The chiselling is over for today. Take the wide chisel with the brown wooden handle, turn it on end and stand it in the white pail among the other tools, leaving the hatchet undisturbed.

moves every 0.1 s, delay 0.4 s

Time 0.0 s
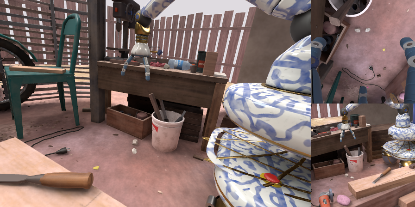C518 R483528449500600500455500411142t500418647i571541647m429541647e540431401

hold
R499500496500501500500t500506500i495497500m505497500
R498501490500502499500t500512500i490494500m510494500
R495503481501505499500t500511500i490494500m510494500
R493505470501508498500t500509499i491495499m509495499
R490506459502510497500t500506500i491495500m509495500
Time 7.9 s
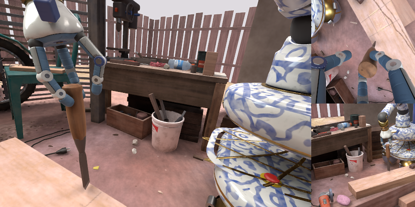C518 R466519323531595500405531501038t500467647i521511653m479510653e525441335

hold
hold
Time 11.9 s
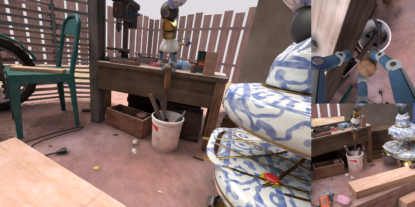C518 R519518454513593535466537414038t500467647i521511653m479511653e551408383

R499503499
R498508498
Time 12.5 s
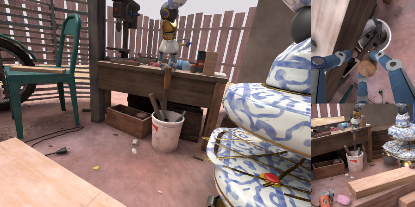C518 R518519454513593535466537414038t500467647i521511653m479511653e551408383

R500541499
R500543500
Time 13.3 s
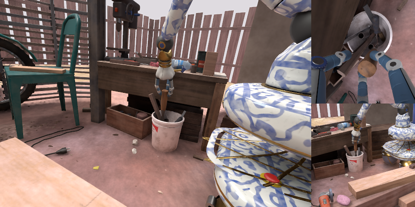C518 R517548453513593535467537413038t500467647i521511653m479511653e537425389

R500525500
R500519500
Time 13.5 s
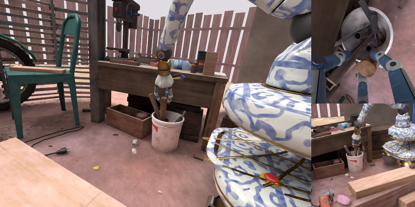C518 R517560452514593535467537413038t500467647i521511653m479511653e533432391

R500514499
R500511498
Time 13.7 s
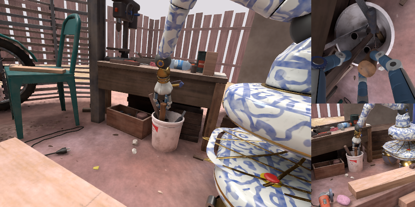C518 R517566453513593535467537413038t500467647i521511653m479511653e530439393

R499506498
R499503498
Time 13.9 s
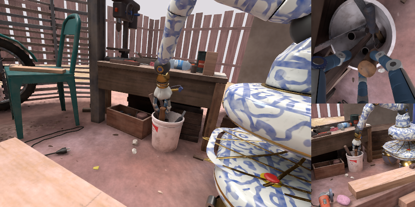C518 R517573453513593535466537413038t500467647i521511653m479511653e528444394

hold
hold
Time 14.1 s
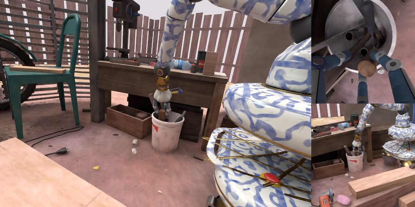C518 R517576452513593535466537413038t500467647i521511653m479511653e527447394

hold
R500502499i494500499m505500499
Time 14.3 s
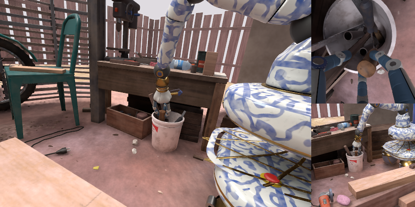C518 R517577452513593535466537413037t500467647i522510653m479510652e527448394

Ri499500500m501500500
R500501499t500499500i501501500m499501500
Rt500498500i501501500m499501500
Rt500497500i502501499m498502499
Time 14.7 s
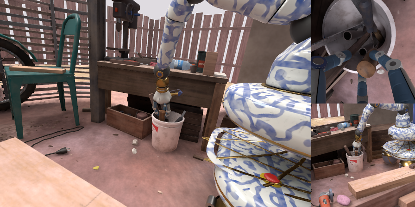C518 R517577452513593535466537413037t500467647i522510653m479509652e527448394

Rt500496500i502502499m498502499
R500497499t500492500i504504497m495504497
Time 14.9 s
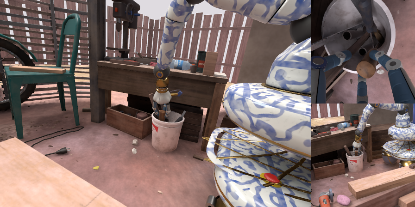C518 R517577452513593535466537413038t500467647i522510653m479509652e526449394

R499492499t500488500i509507496m490508496
R498486498t500485500i513510496m486510496
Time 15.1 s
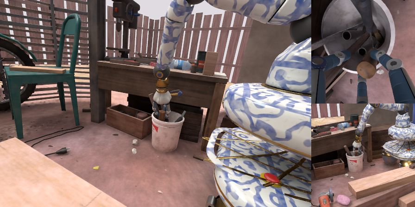C518 R517578451513593535466537413040t500466647i523511653m478510653e526449393

R498480495i511508497
R497474491t500496500i506504498m494504498
